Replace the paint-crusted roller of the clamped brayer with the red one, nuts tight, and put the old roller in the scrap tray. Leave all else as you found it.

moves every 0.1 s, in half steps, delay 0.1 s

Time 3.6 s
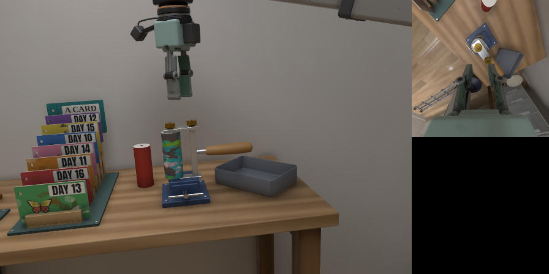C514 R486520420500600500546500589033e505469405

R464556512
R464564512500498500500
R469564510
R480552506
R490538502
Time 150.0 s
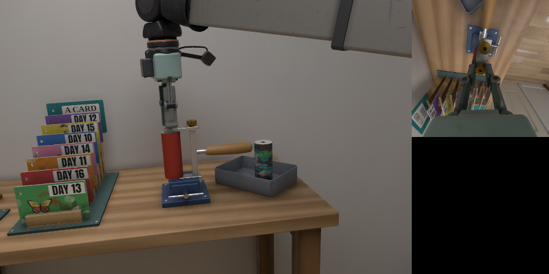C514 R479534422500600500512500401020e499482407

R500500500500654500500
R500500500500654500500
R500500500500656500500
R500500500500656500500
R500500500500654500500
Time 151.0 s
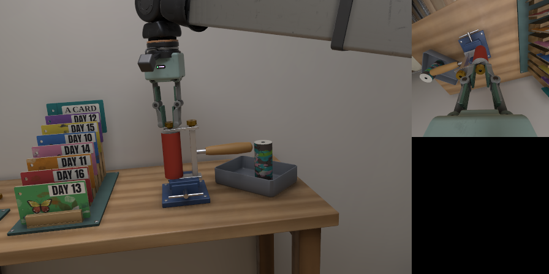C514 R479534422500600500407500538020e499482407

R500502500500654500500
R500502500500654500500
R500502500500654500500
R500502500500652500500
R500502500500636500500
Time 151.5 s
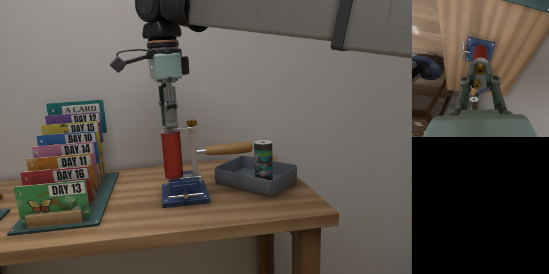C514 R479534422500600500486500599020e499482407

R500502500500612500500
R500502500500574500500
hold
hold
hold
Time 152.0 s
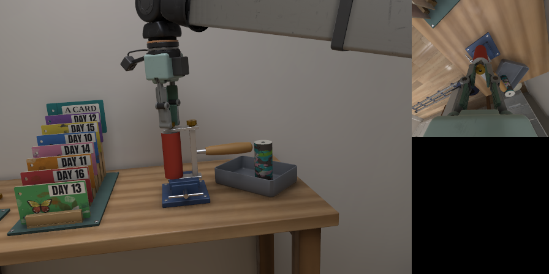C514 R479534422500600500543500590020e499482407

hold
hold
R500502500500500500510
hold
hold
hold
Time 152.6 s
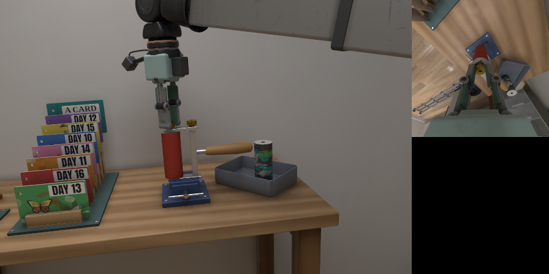C514 R479535422500600500546500589030e499482407

R500498500500496500500
R500498500500474500500
R500498500500444500500
R500500500500408500500
R500500500500378500500
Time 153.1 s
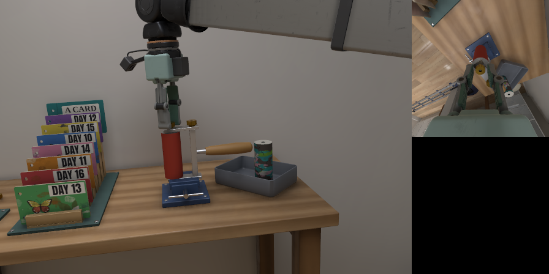C514 R479535422500600500530500595030e499482407

R500500500500360500500
R500500500500350500500
R500500500500348500500
R500500500500346500500
R500500500500346500500
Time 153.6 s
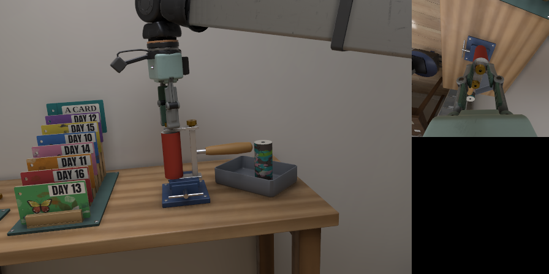C514 R479535422500600500440500580030e499482407

R500500500500346500500
R500500500500346500500
R500500500500346500500
R500500500500346500500
R500500500500346500500
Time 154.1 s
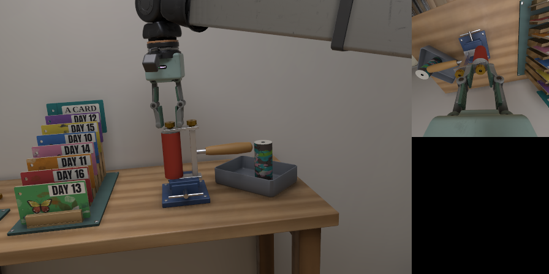C514 R479535422500600500401500489030e499482407

R500500500500346500500
R500500500500346500500
R500500500500346500500
R500500500500346500500
R500500500500346500500
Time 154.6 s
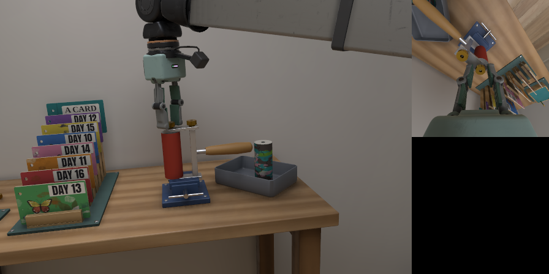C514 R479535422500600500459500409030e499482407

R500500500501346498500
R500500500501346498500
R500500500500346500500
R500500500500346500500
R500500500500346500500
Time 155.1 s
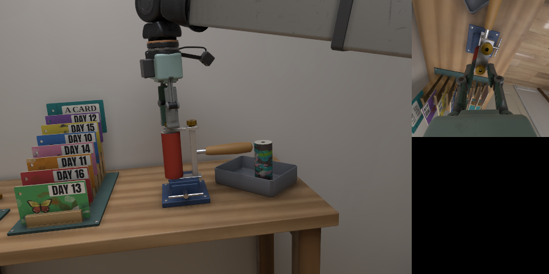C514 R479535422500600500558500418030e499482407

R500498500500346500500
R500498500500346500500
R500500500500344500500
R500500500500348500500
R500500500500366500500
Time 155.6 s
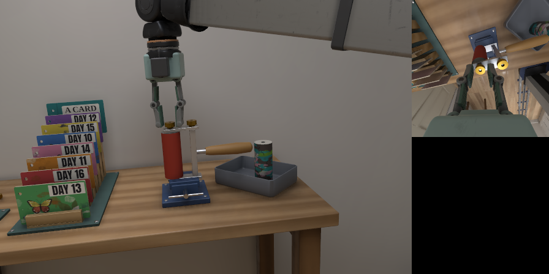C514 R479534422500600500600500509030e499482407

R500500500500390500500
R500500500500428500500
R500500500500460500500
hold
hold
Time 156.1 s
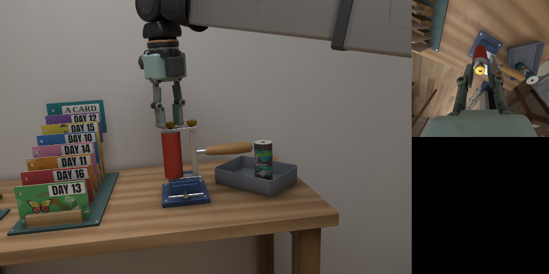C514 R479534422500600500578500563030e499482407

hold
hold
R500500500500500500470
hold
hold
hold
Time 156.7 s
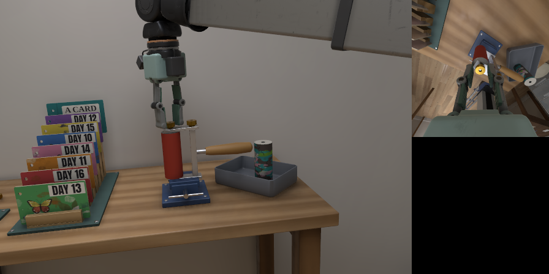C514 R479534422500600500577500564020e499482407

hold
hold
R500500500500504500500
R500500500500526500500
R500500500500556500500
R500500500500592500500
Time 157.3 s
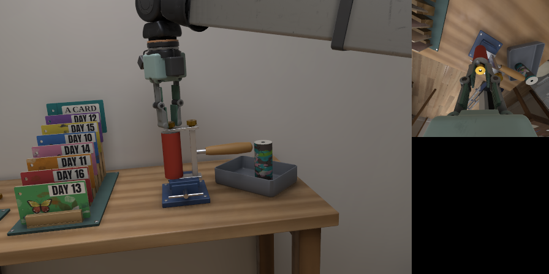C514 R479534422500600500583500555020e499482407

R500500500500622500500
R500500500500640500500
R500500500500648500500
R500500500500652500500
R500500500500654500500
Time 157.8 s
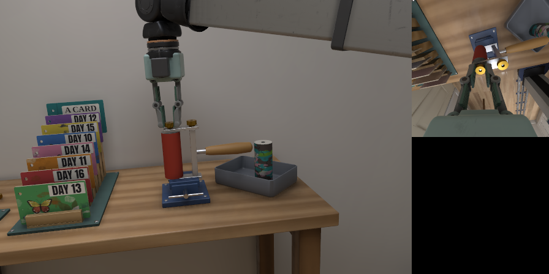C514 R479534422500600500595500470020e499482407

R500500500500654500500
R500500500500654500500
R500500500500654500500
R500500500500654500500
R500500500500654500500
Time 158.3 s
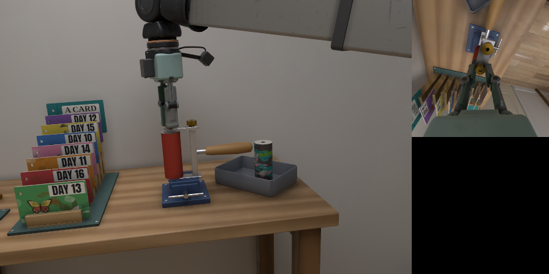C514 R479534422500600500522500403020e499482407

R500500500500654500500
R500500500500654500500
R500500500500656500500
R500500500500656500500
R500500500500654500500
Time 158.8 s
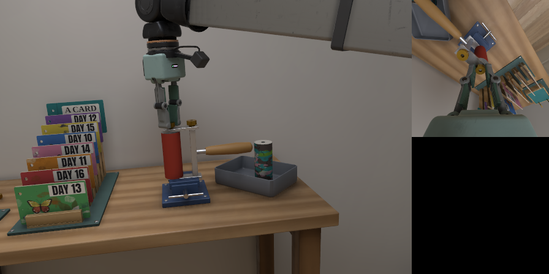C514 R479534422500600500427500432020e499482407

R500502500500654500500
R500502500500654500500
R500502500500654500500
R500502500500654500500
R500502500500654500500
